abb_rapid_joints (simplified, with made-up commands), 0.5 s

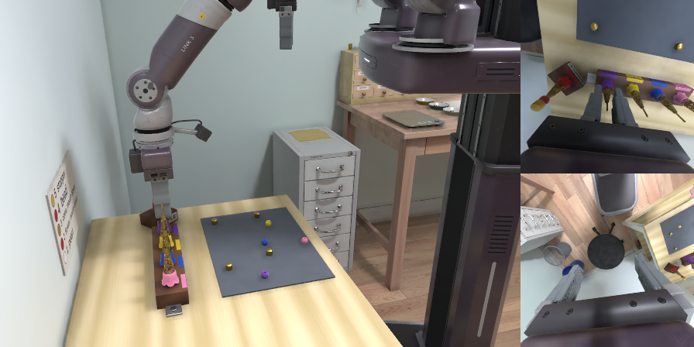R joints -11 7 6 134 0 33 11, 321 -138 330, 0 0 -100, 0 100 0, 94. L joints 11 55 47 36 0 41 9, 536 279 76, 0 0 -100, -34 94 0, 22. Torso joints 834. Base. Camera 285 980 431, 9 -92 -37, -100 -9 -2
T_ROB_R: MoveAbsJ [-11.0,6.9,5.8,134.2,0.0,33.1,11.0], v10, fine, tool0;
T_ROB_R: g_MoveTo 94.0;
T_ROB_L: MoveAbsJ [10.7,55.1,47.1,36.2,0.2,41.5,8.8], v10, fine, tool0;
T_ROB_L: g_MoveTo 21.6;
Set_torso [834.0];
Set_base [0.0,0.0,0.0];

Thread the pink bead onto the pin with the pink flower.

T_ROB_R: MoveAbsJ [-11.0,6.8,5.8,134.4,0.0,33.1,11.0], v10, fine, tool0;
T_ROB_L: MoveAbsJ [10.4,46.3,54.6,43.1,0.1,36.2,9.1], v80, fine, tool0;
Set_base [-0.2,0.0,0.0];
